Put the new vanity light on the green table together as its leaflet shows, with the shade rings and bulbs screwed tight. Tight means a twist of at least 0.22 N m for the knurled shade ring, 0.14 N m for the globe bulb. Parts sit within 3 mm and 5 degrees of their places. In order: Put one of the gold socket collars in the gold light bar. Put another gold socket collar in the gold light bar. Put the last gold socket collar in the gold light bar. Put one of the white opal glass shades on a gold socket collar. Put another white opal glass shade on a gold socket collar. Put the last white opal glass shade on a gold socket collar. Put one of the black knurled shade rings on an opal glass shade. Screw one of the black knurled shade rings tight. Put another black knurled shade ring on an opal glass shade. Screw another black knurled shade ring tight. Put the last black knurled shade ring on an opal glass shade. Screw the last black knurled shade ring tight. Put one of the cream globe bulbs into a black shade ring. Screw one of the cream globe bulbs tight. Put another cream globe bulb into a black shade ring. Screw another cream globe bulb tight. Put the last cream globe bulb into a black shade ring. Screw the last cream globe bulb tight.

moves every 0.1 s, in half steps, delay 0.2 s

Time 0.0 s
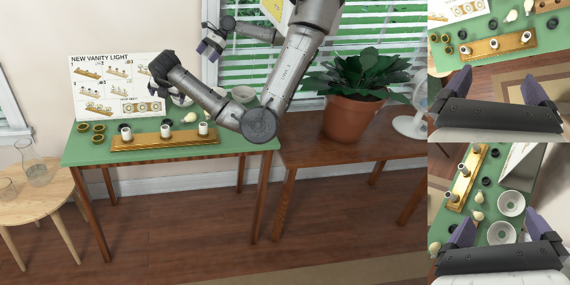C540 R492661604439569460442497581094e599634602 L463646488493584553596519481094e534630424

hold
R500502490505496504500
R502506474513490508500
R504514453523482516500
R506522432536474524500
R507524419541470527500
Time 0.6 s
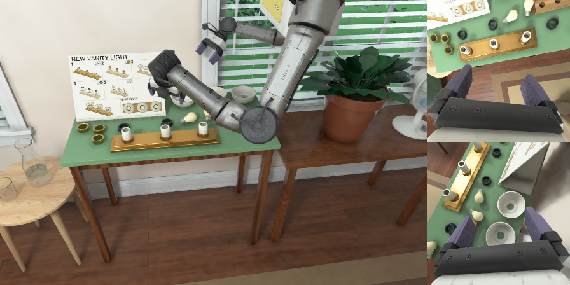C540 R492662599438569462437486576094e600634599 L463646488493584553596519481094e534630424

R506522418543470526500
R506518432538474522500
R504514451529482517500
R502510472516490508500
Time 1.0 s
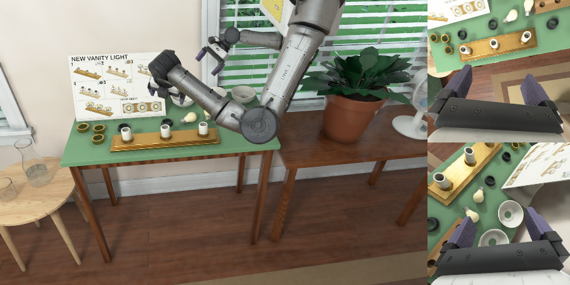C540 R493667583433567469429454553094e605632590 L463646488493584553596519481094e534630424

R501504487
hold
R501500502500500500500
hold
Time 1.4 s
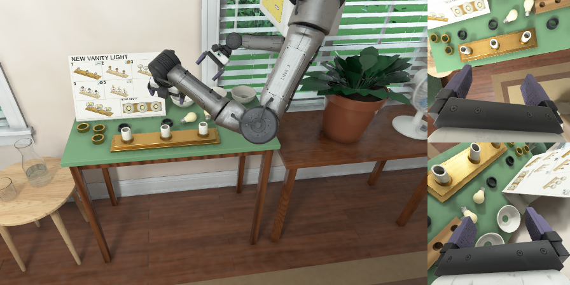C540 R493668580432567471429447546094e606631588 L463646488493584553596519481094e534630424

R500500500
B502500497
B508500488
B517500475
B527500461
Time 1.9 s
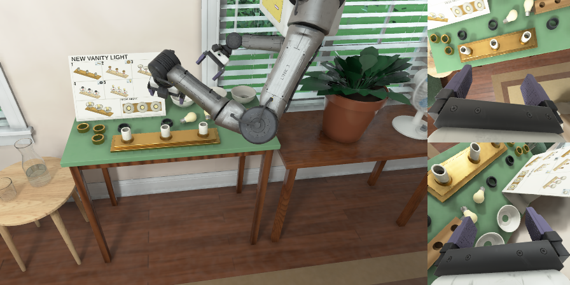C540 R493668580431567472429447547094e606631587 L462646489494584553596519480094e532630424

B535501450
B542503440
B547505432
B552508426
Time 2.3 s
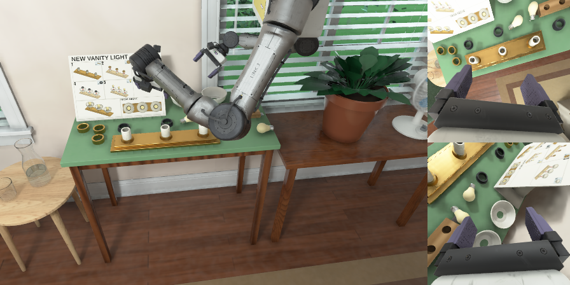C540 R488668588428567481436447556094e601631580 L445646502501584554592519467094e505630428

B555511422
B556515420
B554518420
B551520423
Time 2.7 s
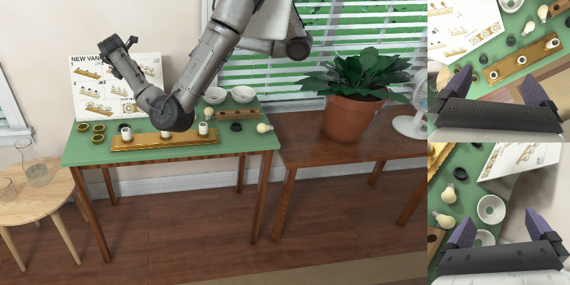C540 R481668599426567497450447569094e589631565 L419646524513584552583519448094e462630439

B546521428
B540521435
B533520443
B526517453
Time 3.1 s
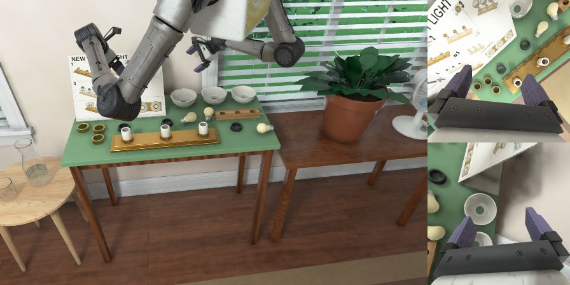C540 R477668605427567513466447578094e576631550 L401646545524585548570519431094e425630453

B519514465
B512509478
hold
hold
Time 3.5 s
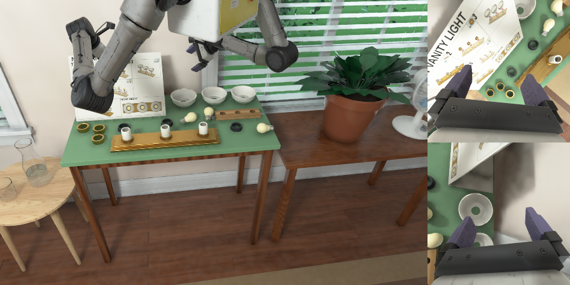C540 R476668607429567521475447581094e568631541 L394646555529585545562519424094e408630461

hold
hold
hold
hold
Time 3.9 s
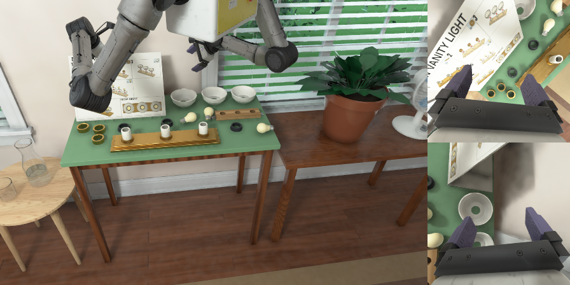C540 R476668607429567521475447581094e568631541 L395646556529584545562519424094e408630461

hold
L488518494500488500474
L474540487500474500500
L457568477502456499500
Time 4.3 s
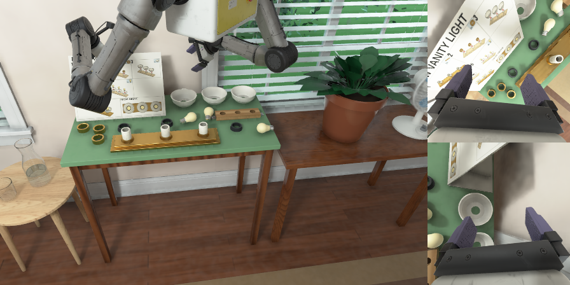C540 R476668607429567521475447581094e568631541 L394647556527584546564520426094e409630461

L443584471503442498500
L434598466508432494500
L429602465513428494500
L429604465519428492500
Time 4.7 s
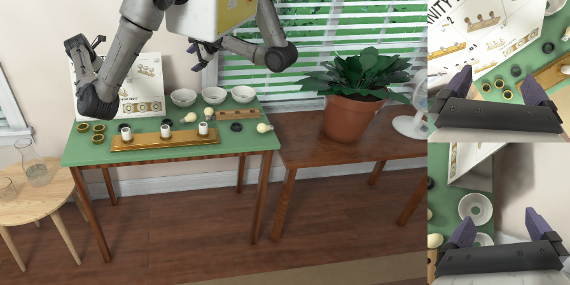C540 R476668607429567521475447581094e568631541 L383663550510583555588519456084e418635454

L429604465522430489500
L430604463525434487500
L430602463530436487500
L435598467531442488500e523514533
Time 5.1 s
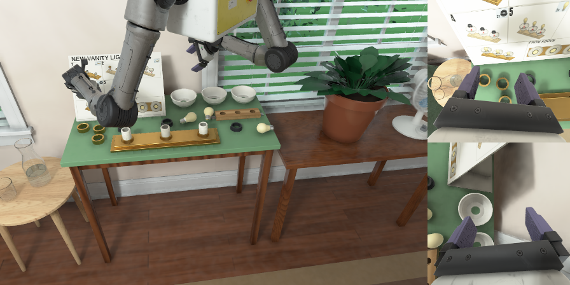C540 R476668607429567521475447581094e568631541 L368685543487574566599513505068e431641454

L445588477528454488500
L461570493519470492500
L477550506
L492528510503496500500
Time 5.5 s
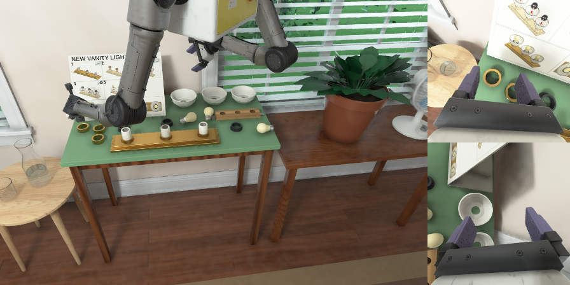C540 R476668607429567521475447581094e568631541 L356703538470563572592500538068e433643462

hold
hold
hold
L494516509
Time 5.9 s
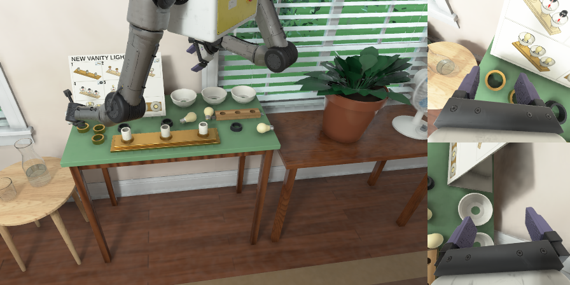C540 R476668607429567521475447581094e568631541 L356706539469562572592500540068e432643465

L490532517
L491540519
L495542511
L498544501
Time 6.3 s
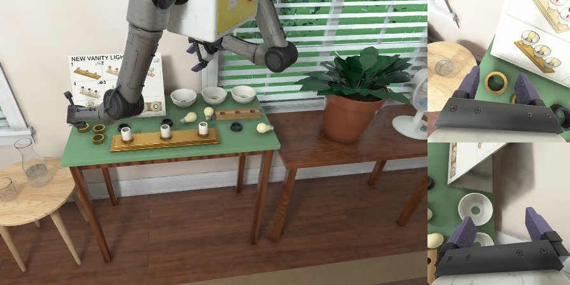C540 R476668607429567521475447581094e568631541 L354712542469561573592500540068e429642472

L498538501500500500473
L498522501
hold
hold
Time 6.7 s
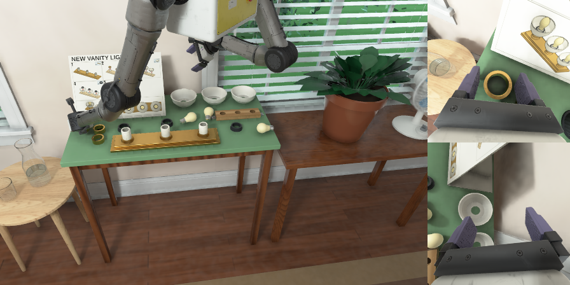C540 R476668607429567521475447581094e568631541 L354719542469561573592500540068e425640479

hold
hold
hold
hold
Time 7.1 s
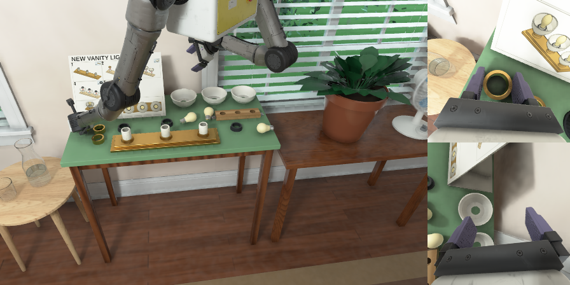C540 R476668607429567521475447581094e568631541 L354719542469561572592500540051e425640479

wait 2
L500478500
L503454498
L525434494
L550426492
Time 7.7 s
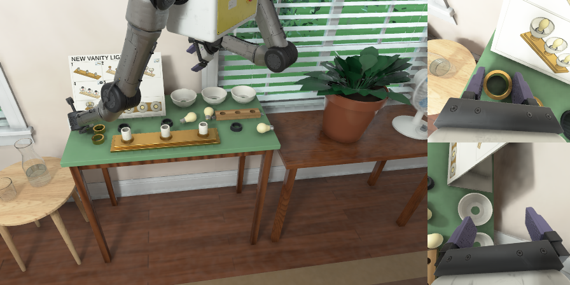C540 R476668607429567521475447581094e568631541 L354715542469562572592500540051e427641474

L584440487
L611462483
L628476481
L632480479
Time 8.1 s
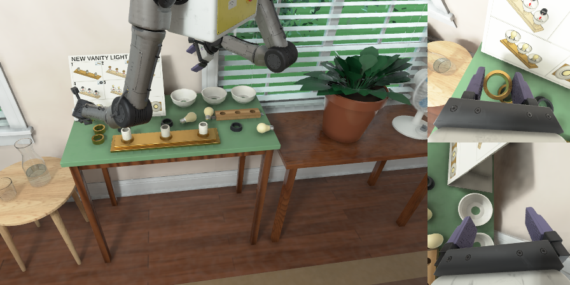C540 R476668607429567521475447581094e568631541 L369703539468562572592500540051e444645458

L629480478e617498454
L627480479e616490460
L628480481e616482467
L628480481e617474469
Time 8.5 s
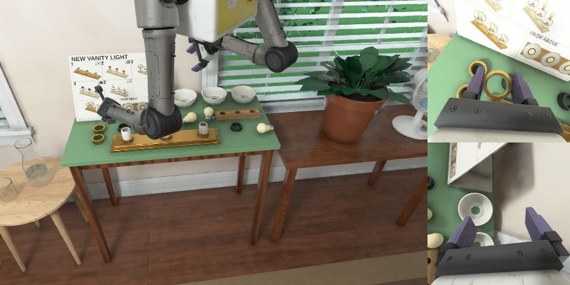C540 R476668607429567521475447581094e568631541 L396698534468562572592500540051e468645448

L627480479e613468470
L627480479e611460471
L627480479e607452471
L627480479e601444473
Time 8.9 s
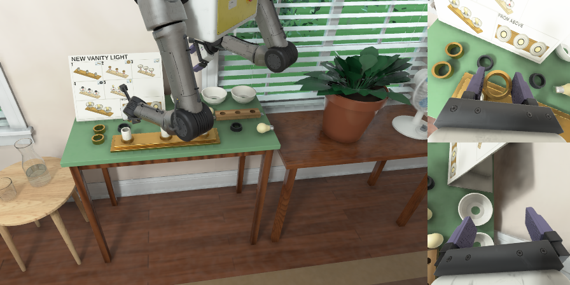C540 R476668607429567521475447581094e568631541 L423694530468562572592500540051e492639442

L614492481e582446474
L599508484e557456477
L564526490e522478482
L528538495e493500490
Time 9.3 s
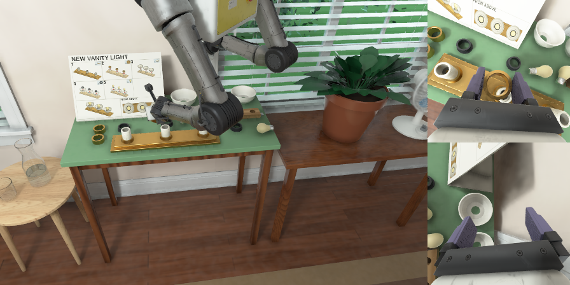C540 R476668607429567521475447581094e568631541 L447692526468561572592500540051e510628437

L504532499500500500500e482510495
hold
L502502499
L502500499
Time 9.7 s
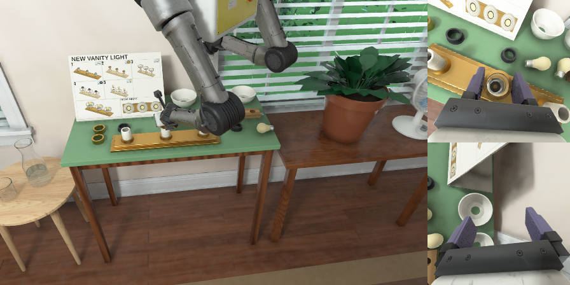C540 R476668607429567521475447581094e568631541 L450698525468561572592500540051e508628436

hold
L500504500
L500506497
L500510497
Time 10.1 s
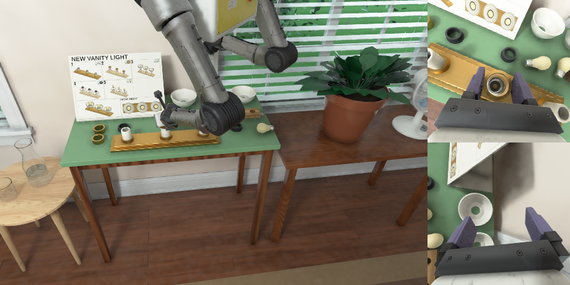C540 R476668607429567521475447581094e568631541 L451698525468561572592500540051e508628436

L500510500
L500516500
L500522500
L500532500
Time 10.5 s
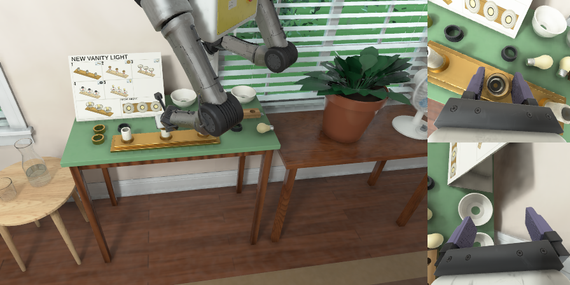C540 R476668607429567521475447581094e568631541 L451700525468561572592500540051e507629435

L500540500
L500540500
L500534500
L499522498
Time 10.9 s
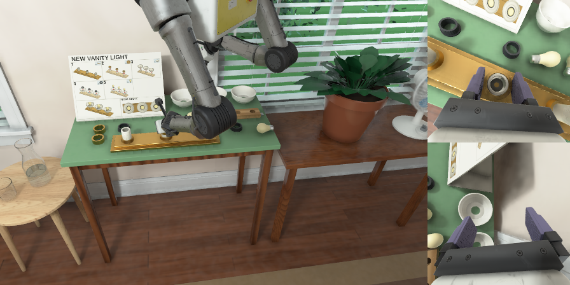C540 R476668607429567521475447581094e568631541 L451708525468561572592500540051e501632435

hold
hold
L502502499499500498513
hold
hold
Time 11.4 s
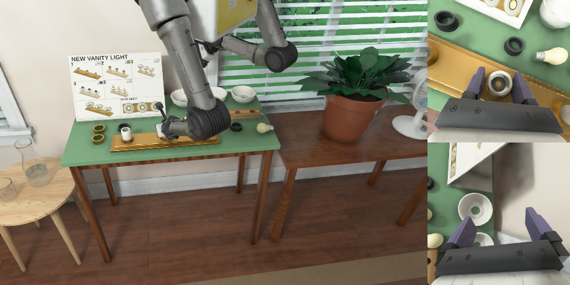C540 R476668607429567521475447581094e568631541 L451711525468561572592500540051e499633435

hold
hold
L500498503
hold
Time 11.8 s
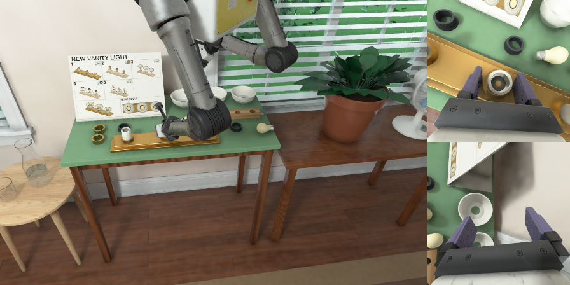C540 R476668607429567521475447581094e568631541 L451711524469562572592500540064e499633435

L502482496
L504458488500500500504
L494428485500498500500
L474410484500496500500e549468493
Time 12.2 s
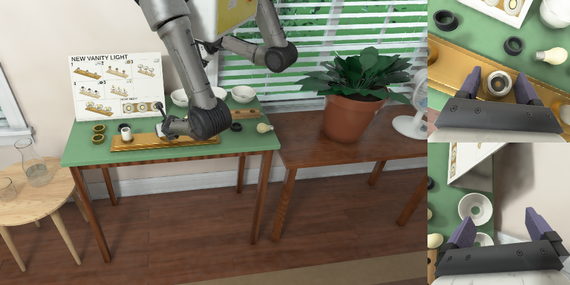C540 R476668607429567521475447581094e568631541 L451708524469562572592500540064e503631435

L433426496500492500500e519494513
L393462511498490501500e480530538
L368488524500488500500
L364498525500486500500
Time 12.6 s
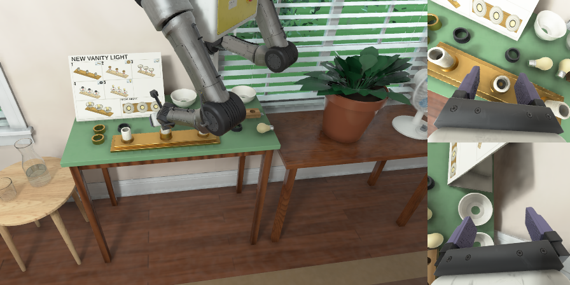C540 R477668607429567521475448581094e568631541 L442693522466562571590500543068e507630437

L367500523500486500500
L368500524500486500500e423546561
L365500524500486500500e415542560
L367500523498486501500e412534559
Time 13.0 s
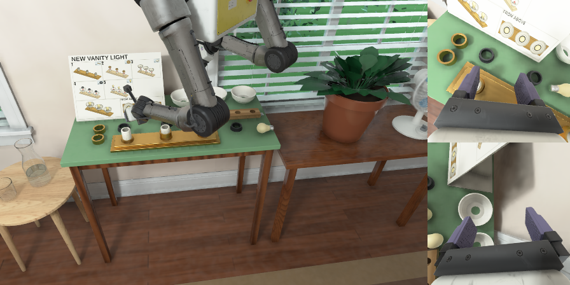C540 R476668607429567521475447581094e568631541 L414693527460562567586500551068e492641450

L372506524498488501500
L380514523501488502500
L406532519501490502500
L437552515
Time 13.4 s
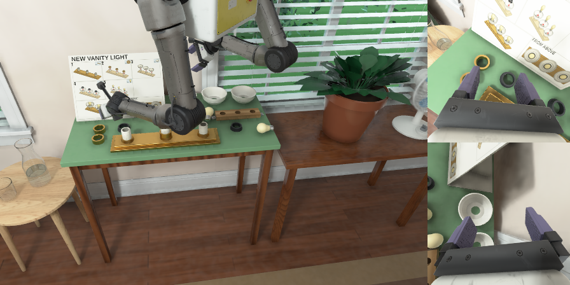C540 R476668607429567521475447581094e568631541 L387694533454562563581500559068e473647462

L471560511500496500500
L487554506
L497536502
hold
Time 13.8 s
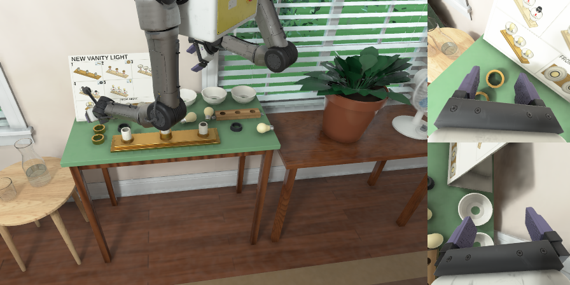C540 R476668607429567521475447581094e568631541 L375704536451561562578500563068e463648467

L500502500
hold
hold
hold
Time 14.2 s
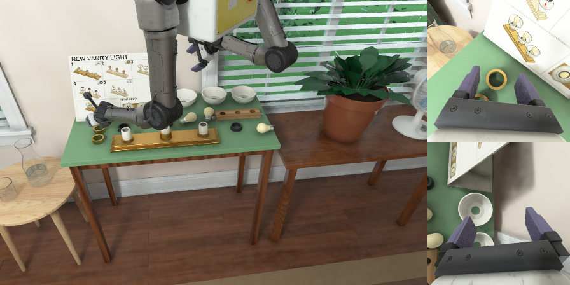C540 R476668607429567521475447581094e568631541 L375707536451561562578500563068e462648467

L491514509
L487528516499502498500
L485538518
L491542511e458498503
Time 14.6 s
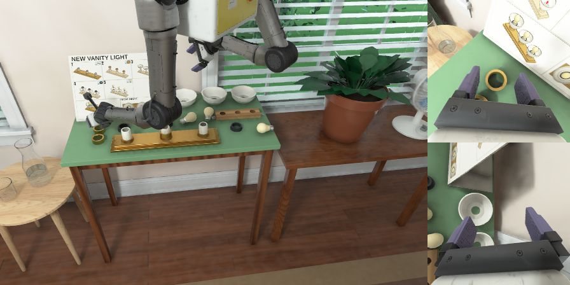C540 R476668607429567521475447581094e568631541 L374710538451562562578500562068e459648469

L498542504
L500536500500500500473
L500520500
L500508500
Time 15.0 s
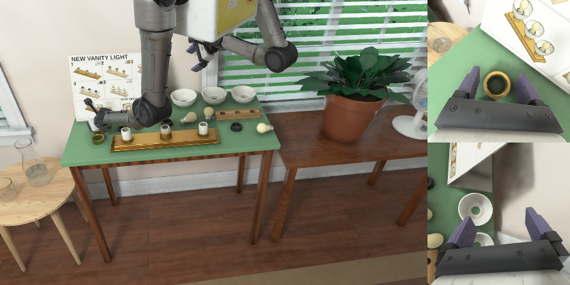C540 R476668607429567521475447581094e568631541 L372718540451562562578500562068e451647469

hold
hold
hold
hold
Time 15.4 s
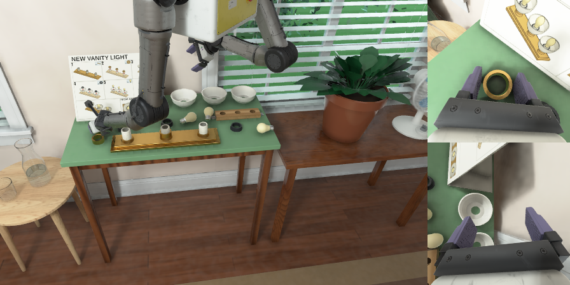C540 R476668607429567521475447581094e568631541 L372719540452562562578500562052e450647469

hold
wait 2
L500476500
L504452499
L522428489
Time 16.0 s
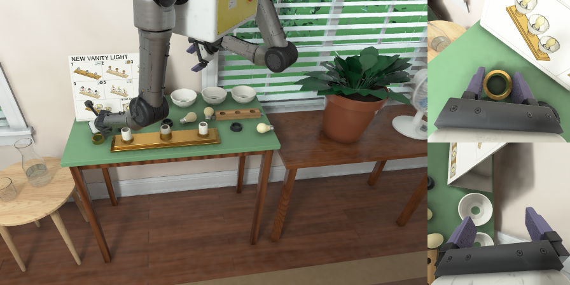C540 R476668607429567521475447581094e568631541 L372717540451562562579500562051e451647469

L546416475
L574424455e606496460
L596442445e612486443
L607452440e613476438
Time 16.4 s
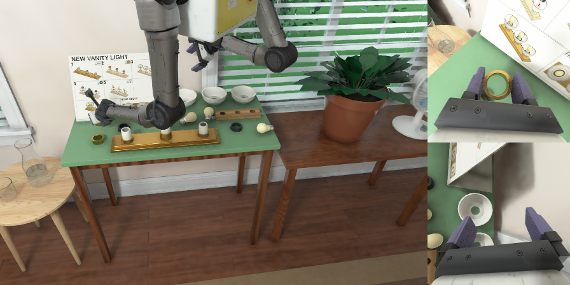C540 R476668607429567521475447581094e568631541 L381702535451562561578500562051e470648465

L606456443e608468439
L598470448e593464442
L585490455e573466447
L554516472e535478463
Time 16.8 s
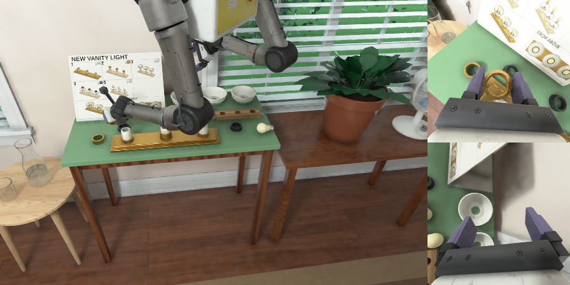C540 R476668607429567521475447581094e568631541 L402693522451562561578500562051e492642453

L524534488e503494480
L504528499e490502492
L500512500e496502498
L502502499499500498500
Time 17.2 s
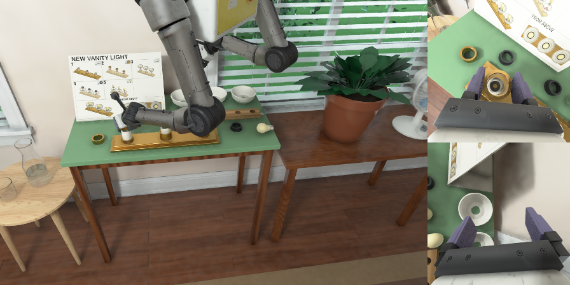C540 R476668607429567521475447581094e568631541 L409697518451562562578500562051e495639448

hold
hold
L500504500
L501508502501500502500
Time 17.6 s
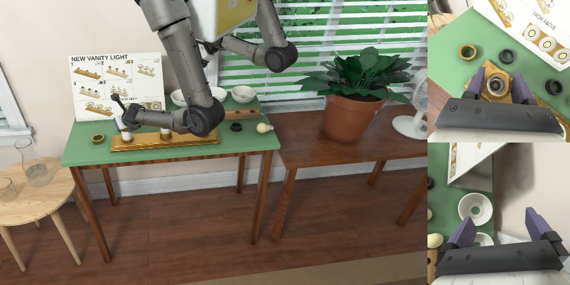C540 R476668607429567521475447581094e568631541 L409698518452562561578500562051e495639448

L501510502
L500512500
L500516500
L500524500
